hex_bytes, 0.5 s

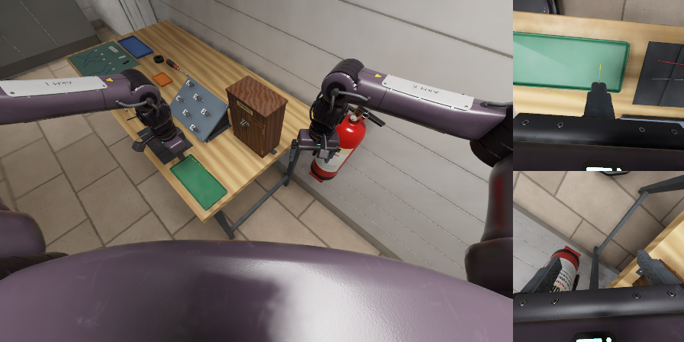R 182 527 354, 0 100 0, -100 0 6, 110. L -281 564 388, 1 100 1, -70 0 72, 0. Base. Camera 665, 0 87 50, 100 0 0

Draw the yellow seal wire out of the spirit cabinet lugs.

7FC7FF80380080080000081B7F8B5F80595B7EDFF5800800800
